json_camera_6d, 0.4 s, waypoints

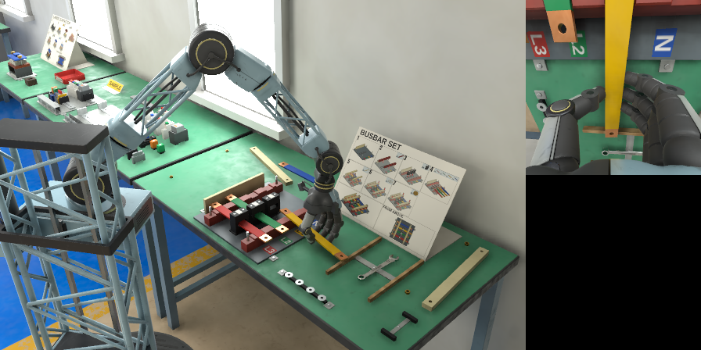R 173 191 1728, -6 87 49, 80 -26 55, 24, tips 0 -24 175, 30 23 178, 0 24 178, -30 24 177. Base. Camera 1066, -4 -87 -49
{"arm": {"position": [0.173, 0.191, 1.728], "rotation": [-0.603, -0.423, 0.677, 0.796, -0.256, 0.549], "gripper": 0.024, "thumb": [0.000, -0.024, 0.175], "index": [0.030, 0.023, 0.178], "middle": [0.000, 0.024, 0.178], "ring": [-0.030, 0.024, 0.177]}, "base": [0.000, 0.000, 0.000]}

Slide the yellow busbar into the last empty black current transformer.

{"arm": {"position": [0.172, 0.179, 1.722], "rotation": [-0.602, -0.423, 0.677, 0.796, -0.256, 0.548], "gripper": 0.009, "thumb": [0.000, -0.001, 0.166], "index": [0.030, 0.010, 0.173], "middle": [0.000, 0.010, 0.173], "ring": [-0.030, 0.011, 0.173]}, "base": [0.000, 0.000, 0.000]}
